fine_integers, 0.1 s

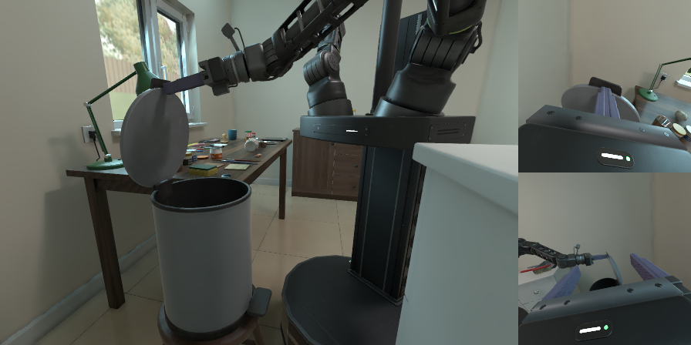R 321 -362 1172, 80 59 -7, 59 -81 -1, 110. L 628 -112 1045, 81 -52 -25, -54 -84 0, 0. Camera 741 513 987, -48 -84 -25, -87 50 0
32085,-36153,117164,-19295,-6177,-17914,11000,62778,-11186,104467,21522,-6285,16667,0

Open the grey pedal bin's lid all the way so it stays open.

32090,-36148,117160,-19280,-6200,-17918,11000,65006,-13132,104769,21478,-6264,16710,29
